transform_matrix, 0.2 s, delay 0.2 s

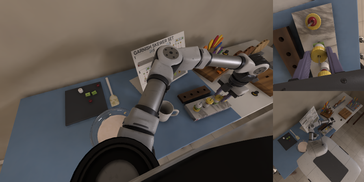R 395 -590 99, 1 0 -100, -100 3 -1, 34. Base. Head -22 52. Camera 240 -28 606, 57 -23 -79, -38 -93 0
matrix: -0.033 -0.999 0.013 0.395 -0.999 0.033 -0.001 -0.590 0.001 -0.013 -1.000 0.099; gripper: 0.034
base: 0.000 0.000 0.000
head: -0.385 0.908

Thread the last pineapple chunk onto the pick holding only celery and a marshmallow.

matrix: -0.033 -0.999 0.013 0.395 -0.999 0.032 -0.002 -0.590 0.002 -0.013 -1.000 0.100; gripper: 0.047
